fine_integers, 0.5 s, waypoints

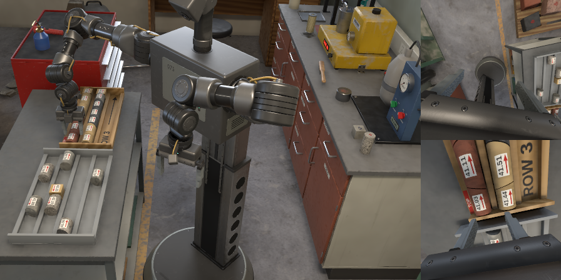R 279 -533 924, 0 0 -100, -71 70 0, 58. L 385 247 1241, 0 0 -100, 34 -94 0, 110. Base. Camera 1066 949 2128, -60 -52 -61, -69 72 5
27924,-53288,92410,12078,-28980,2,5796,38522,24687,124122,-30930,-5481,14,11000,0,0,0

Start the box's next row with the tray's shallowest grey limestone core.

36323,-46159,90810,12097,-29011,-45,5796,38476,24631,124206,-31004,-5242,31,11000,-2,0,1
